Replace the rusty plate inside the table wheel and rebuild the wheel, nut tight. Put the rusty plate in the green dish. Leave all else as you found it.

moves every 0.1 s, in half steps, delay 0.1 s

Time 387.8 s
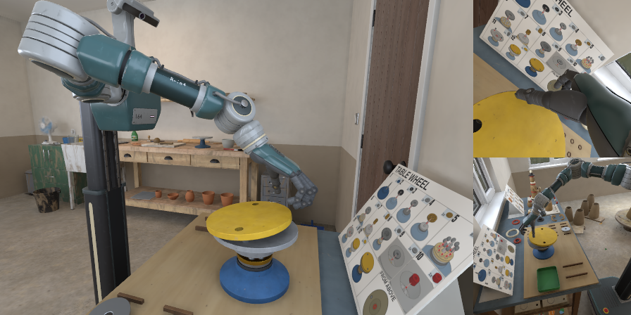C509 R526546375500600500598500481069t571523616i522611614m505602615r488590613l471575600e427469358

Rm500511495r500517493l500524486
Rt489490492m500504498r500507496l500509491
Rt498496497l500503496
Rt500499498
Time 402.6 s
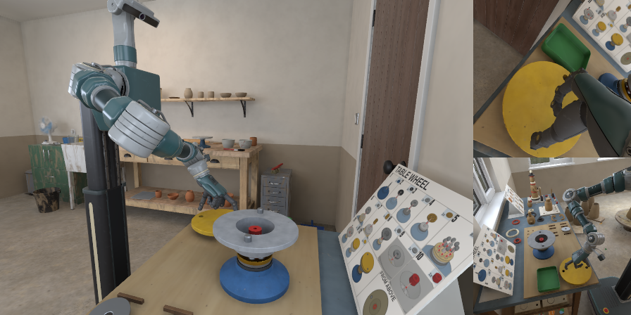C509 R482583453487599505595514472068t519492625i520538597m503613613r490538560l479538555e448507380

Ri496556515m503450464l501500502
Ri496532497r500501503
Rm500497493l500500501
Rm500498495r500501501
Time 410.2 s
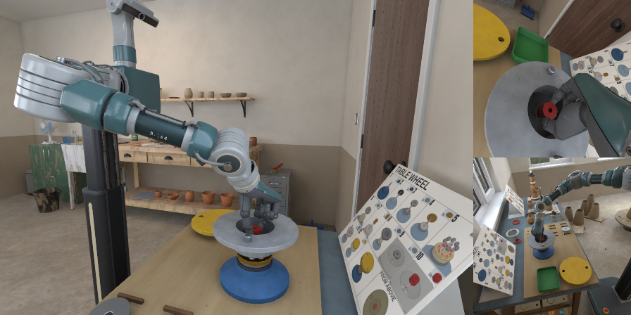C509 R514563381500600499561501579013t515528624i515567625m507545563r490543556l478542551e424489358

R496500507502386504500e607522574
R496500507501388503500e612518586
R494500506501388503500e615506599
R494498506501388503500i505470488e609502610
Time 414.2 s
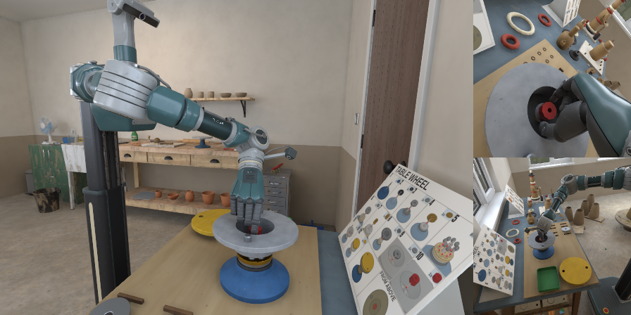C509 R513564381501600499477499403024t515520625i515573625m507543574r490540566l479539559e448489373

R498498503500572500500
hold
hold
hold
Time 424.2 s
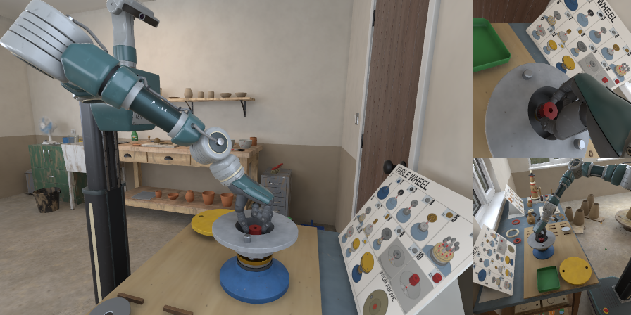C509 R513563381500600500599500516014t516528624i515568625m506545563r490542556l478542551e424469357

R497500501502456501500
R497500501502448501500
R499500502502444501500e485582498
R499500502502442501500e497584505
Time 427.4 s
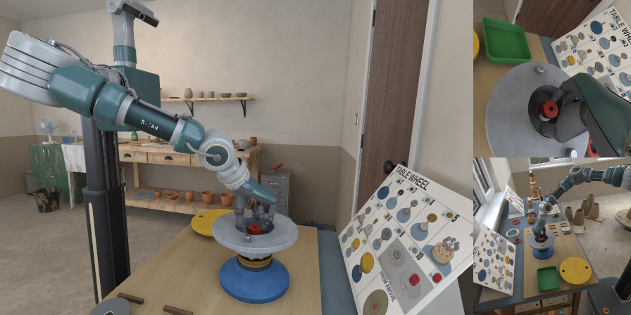C509 R513563380500600499591501542023t515521624i515573625m506543569r490541561l478540555e419480355

R497498505500550500500r500500502l500500502e511470505
R500498504498552499500
R500498504498554499500r500500502l501500501
R499498502498558499500l501500501
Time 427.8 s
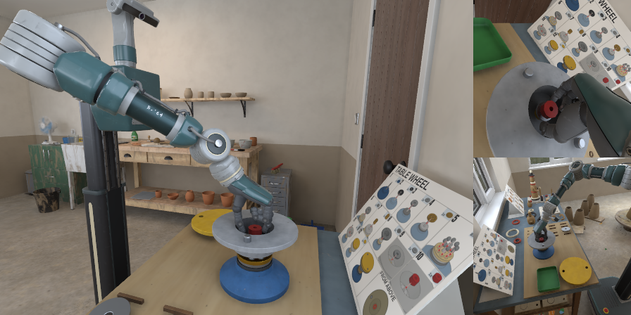C509 R513563381499600500600501509023t515520624i515574625m506543573r490541563l478540557e420474356

R499498502498562499500m500500501l501500501
R501498503498582499500r500499501l500500501e530520512
R501498506498602499500
R502496504498616499500r500499501
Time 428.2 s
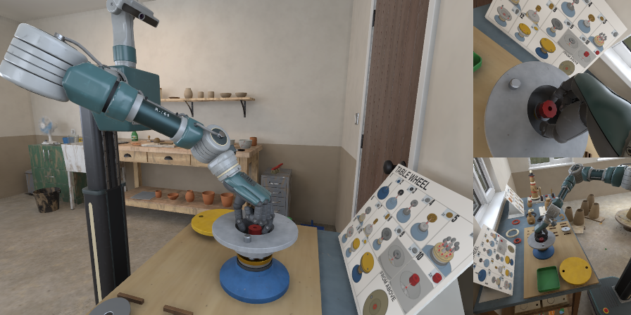C509 R512563381499600500593501464023t515520624i515573625m506543574r490541565l479540559e422479356

R500496504498618499500e580522545
R498500503498618499500
R500500504497618501500e584526559
R498502503497620501500
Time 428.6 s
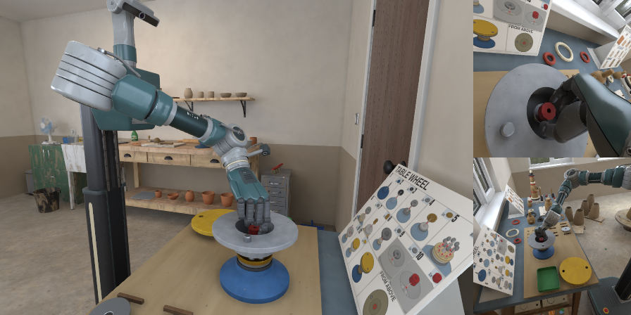C509 R513562381501600500538500408023t515520624i515573625m506543574r490540566l478540559e437483364

R500498504497620501500e571532563
R498498503500620500500
R499498506500610500500
R497498505500572500500
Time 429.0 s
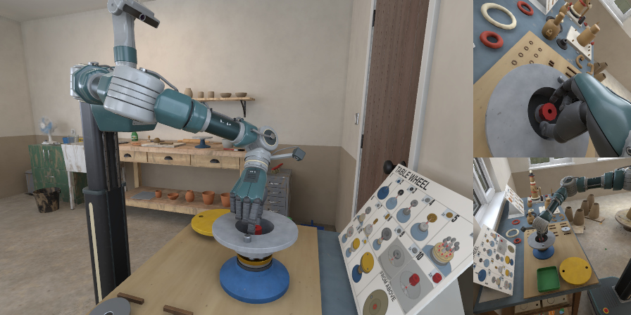C509 R513563381500600500457500410023t515520624i515573625m506543574r490540566l478540559e450490376

hold
R497498501500504500500
hold
hold
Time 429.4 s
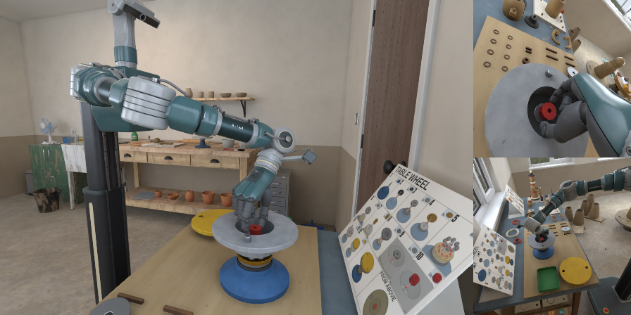C509 R513563381500600500431500428023t515520624i515573625m506543574r490540566l478540559e454493380

R501498503498498499500t500505500i500495500
R502498501498494499500t500510500i500490500
R501498503500490500500t500504500i500497500
R499498502500482500500t501509498i501492498m500500498r500500498l501500498
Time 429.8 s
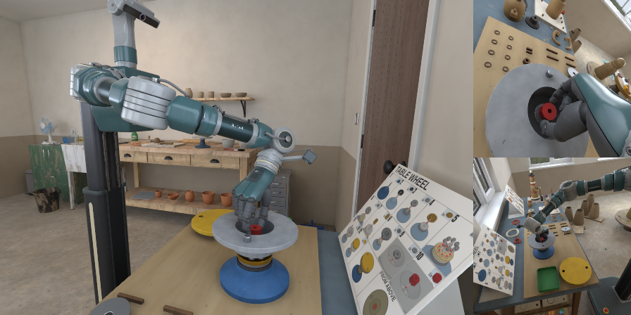C509 R513563381500600500432500427017t515524624i515569625m506543574r490540566l478540559e454493380

R499500502500462500500t502514496i502486496m500500497r500500497e488486485
R497500501500440500500t501515496i502485496m500500497l501501497
R497498501500416500500t500516496i502484496m500500497r500500497
R497498501502400501500m500500497r500500497l501500498e453472450
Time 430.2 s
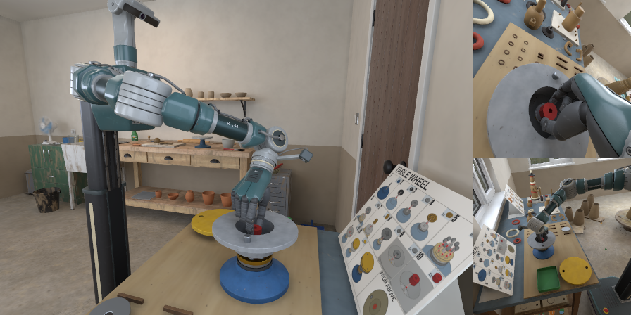C509 R513563381500600500453500412014t516527624i515567625m506543571r490540563l479540557e451490377

R499500502502392501500i502485496m500500497l500500498
R499500502502390501500m500500497r500501497l500500498e435470446
R497500501502390501500
R497500501502390501500m500500497r500501497l500501498e425474451
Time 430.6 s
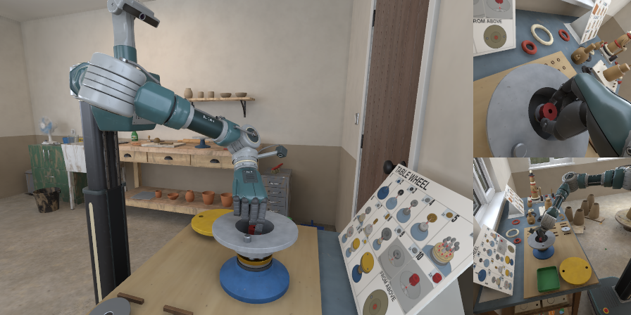C509 R513563381500600500523500403014t516526624i515566625m506543567r490540560l479540554e440485367

R497502501502390501500
R496502502503390499500
R496502502503398499500m500501498r500501498l500501498e440478472
R494502501502406501500
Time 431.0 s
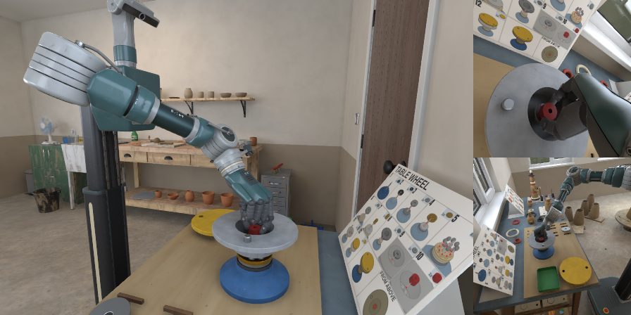C509 R513563381499600500585500447014t516527624i515567625m507543565r490541557l478541552e426480358

R497502501502420501500
R497502501503438499500
R496502500503450499500
R497502498502456501500
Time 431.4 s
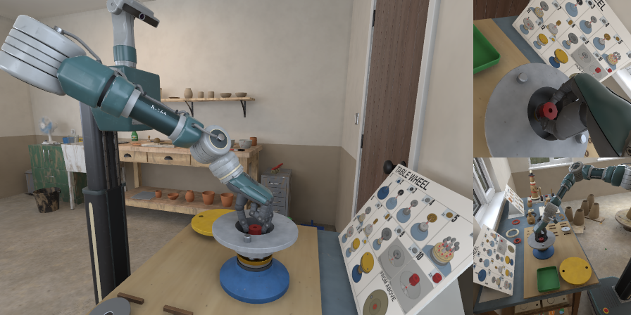C509 R513563381500600499600500501014t516528624i515568625m507544563r490542556l478542551e420475355

R498502499501458503500
R497502501501456503500t498514496m500501499r500501500
R499502502502450501500
R499502502502446501500e487572499
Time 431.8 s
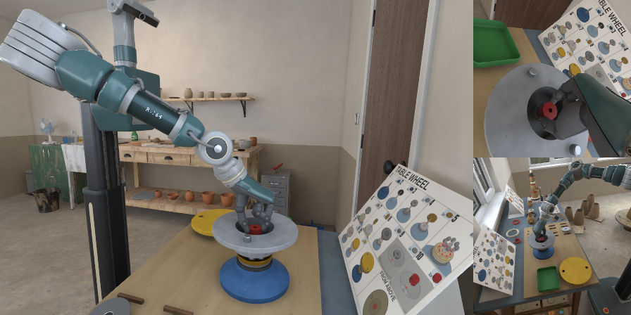C509 R513563381500600499595500532014t516528624i515568625m507545563r490542556l478542551e421474356

R496502502502444501500e493576503
R497502501502434501500e513572513
R497502501502416504500
R497502501502400504500
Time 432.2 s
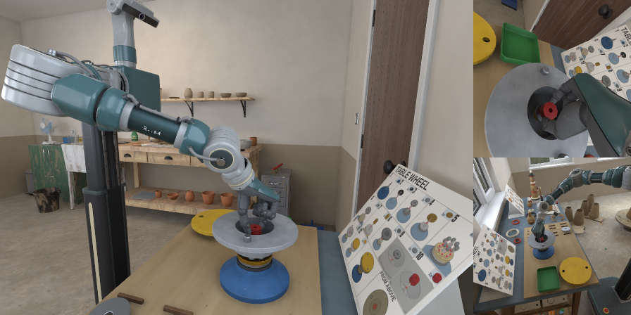C509 R513562381501600499574500567014t515528624i515568625m506545562r490543556l478542551e420487356

R497502501503392502500
R496502502503390502500
R496502502502388504500e617510584
R496500502501388503500
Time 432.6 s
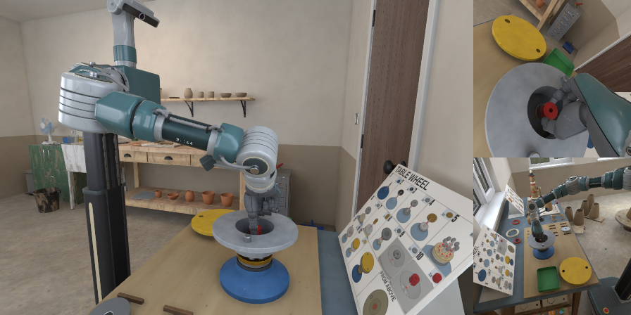C509 R513563380501600500512500599014t515528624i515568625m506545562r490543556l478542551e436494365

R497498501501388503500
R496498502501410503500
R496498502498450503500
Rt500513496i503482495
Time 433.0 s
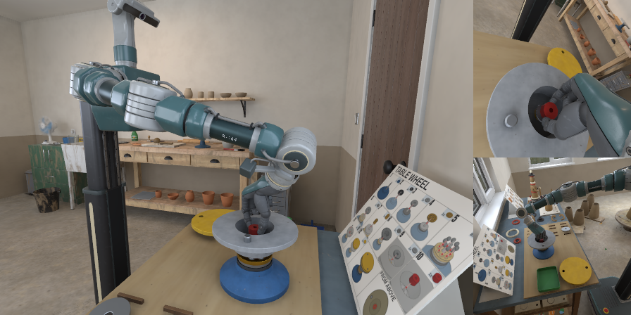C509 R513563380501600500442500581014t514528624i515569625m506545562r490543556l478542551e456494383

R494498501499498502500
hold
hold
R495500504499508502500t501511497i502485496
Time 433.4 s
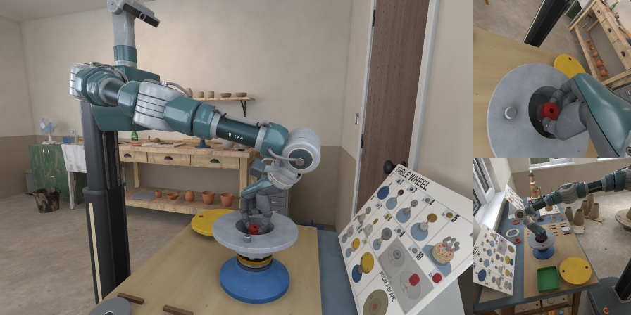C509 R513563380500600500436500576014t513528624i515569625m506545562r490543556l478542551e458494386

R492500505499520502500t501504499i501494499e489494484
R492500505498558499500t500499500i500501500e456492442
R493500503498594499500i500502500e422496414
R493502503500616500500t501499500i500502500
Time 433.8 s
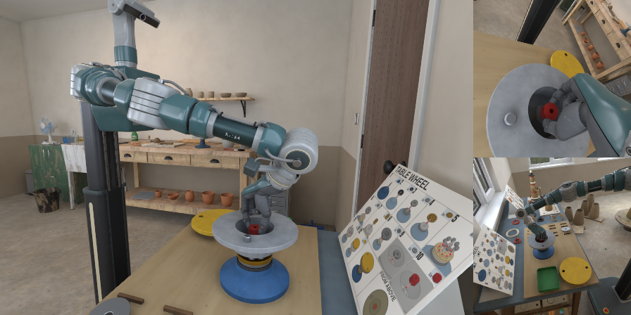C509 R513563381500600499449501586016t512526624i515569625m506545562r490543556l478542551e454493380

R496502507501620498500t501498500i500502500
R500498507499622497500t500496500i500503500e389488424
R500496507501620498500
R499494506501612498500i500502500e415468455
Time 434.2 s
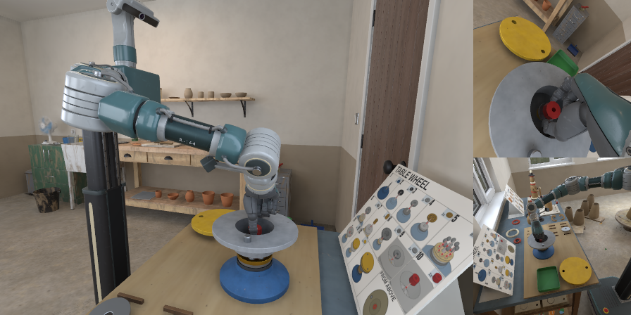C509 R512564380500600498526502596020t513525624i515573625m506545562r490543556l478542551e432492363

R499496506501602498500t501498500i500500499m500499502r500499501l500499501e442454469
R500496504501588498500i500499500m500499506r500499502e469442481
R500498504501568498500t502498500r500498506l501498505e491440492
R501498503499552497500t501498501m500500506l500499504
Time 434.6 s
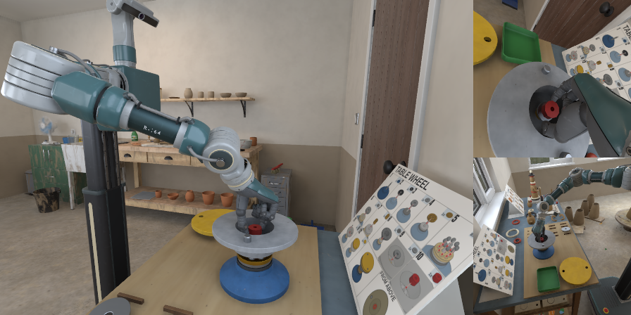C509 R512563380499600499583501556023t513522624i515574625m507544564r490542557l478541551e420483356

R500498504498546499500m500499505l501499503
R498498503500546500500t501499500m500499504r500500504l500500502e513458506
R498498503500546500500t501500500m500500503r500499503
R498498503500550500500m500500502r500500502l500500502
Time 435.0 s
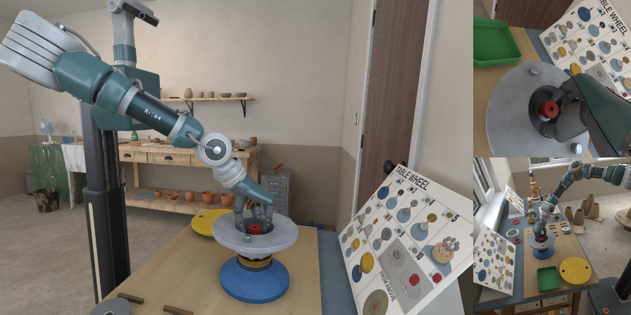C509 R513563381500600500597500525024t514520624i515574625m506543572r490540562l478540556e421473356

R500500504498554499500r500500502
R499498502498556499500l500500502
R501498503498558499500
R501498503498578499500m500500501e524522510
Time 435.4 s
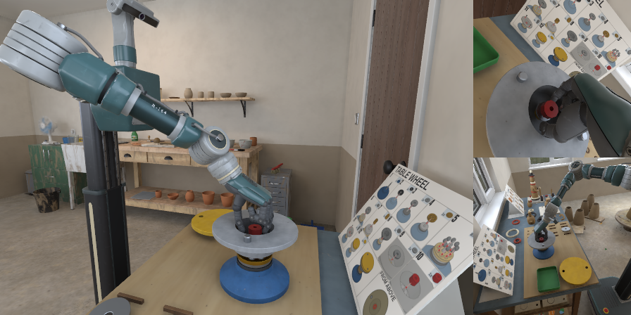C509 R512563381499600500599501489024t515520624i515574625m507543573r490540566l478540558e421475356

R500498504498602499500l501499501
R501498506498616499500e567524532
R500498504498618499500
R501498503498618499500e585522553
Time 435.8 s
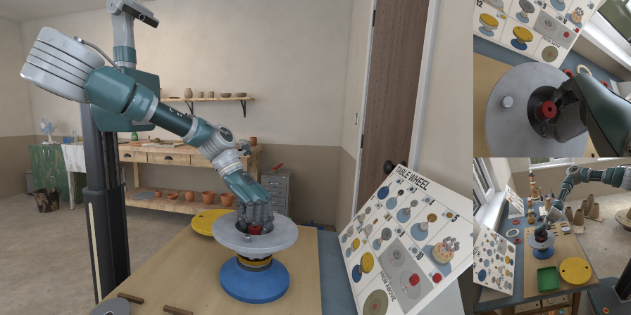C509 R513563381500600500573500432024t515520624i515574625m507543574r490540566l479539559e429480359

R498498503497620501500
R498498503497620501500e578524560
R497500505497618501500
R500498504497618501500
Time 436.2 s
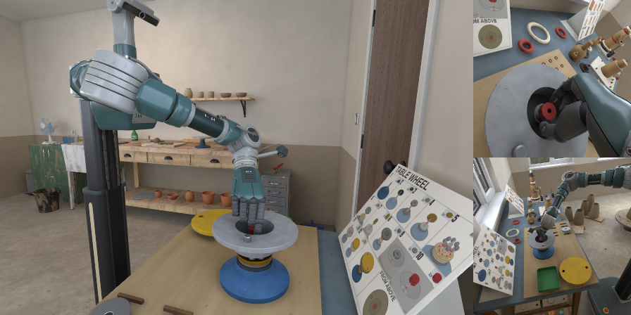C509 R513563381501600500499500400024t515520624i515574625m507543574r490540566l479539559e445484370

R499496506500614500500
R497500505500578500500
Re518506520
R496498502500506500500
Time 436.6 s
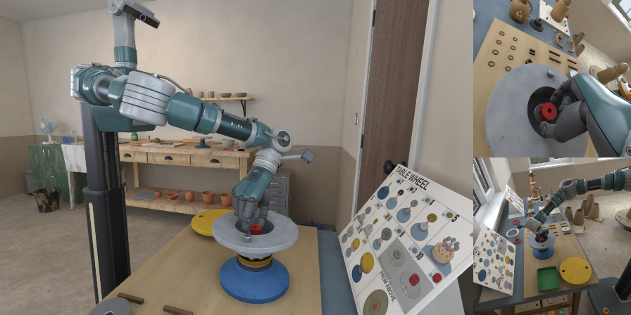C509 R513563381500600500432500426024t515520624i515574625m507543574r490540566l479539559e454491380

hold
R499500502
hold
hold
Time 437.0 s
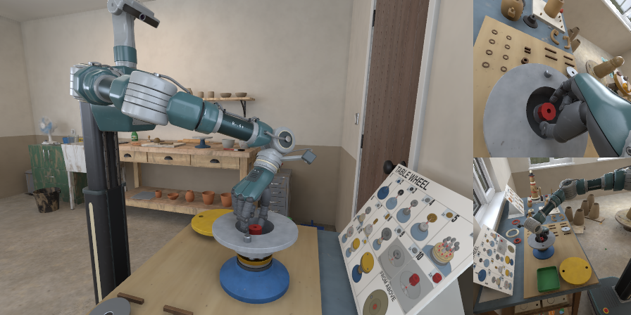C509 R513563381500600500430500428024t515520624i515574625m507543574r490540566l479539559e455491380

hold
R499498502500498500500t500502500i500498500
R502498501500494500500t500508500i500492500
R502498501500490500500t500502500i500498500
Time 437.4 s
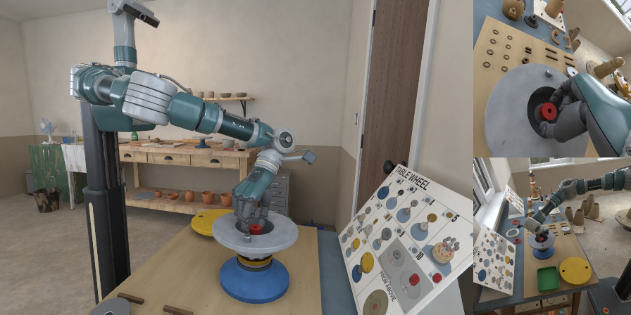C509 R513563381500600500431500428022t515521624i515573625m507543574r490540566l479539559e455491381

R501498503500482500500t501507499i501493499m500500499r500500499l500500499
R499498502500462500500t500499500i500496500m500501500r499500500l500500501
R499498502500440500500
R498498503500416500500t500504499i500496499l501500500e468472461
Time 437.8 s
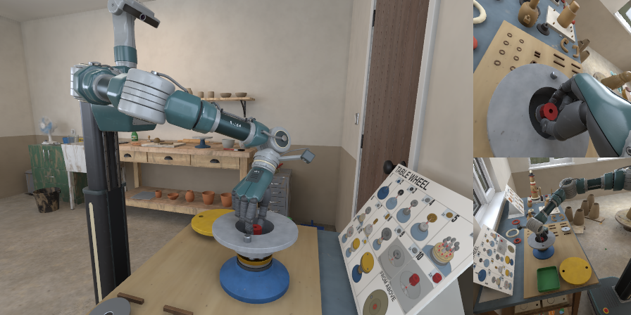C509 R513563381500600500446500416016t515525624i515568626m507544574r490540566l479539559e453490379

R498498503502400501500t501512498i502489497m500500497r500500497l500500497
R498498503502390501500t501517496i502484495l501500497
R499498502502390501500m500500497e435472446
R497498501502390501500t500517496i502483495m500500497r500500497l501501497
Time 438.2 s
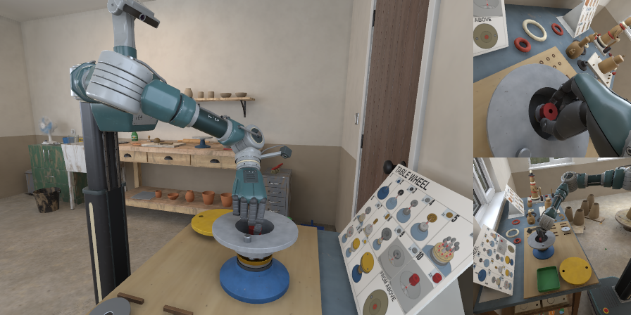C509 R513563381500600500514500401014t516526624i515567625m507544571r490540563l479539557e445484370

R496498502502390501500m500500497e425476451
R496500502503388499500t500517495m500500497r500500497
R496500502503390499500i503483495m500500497r500501497l500500498e429478463
R496500502503396499500
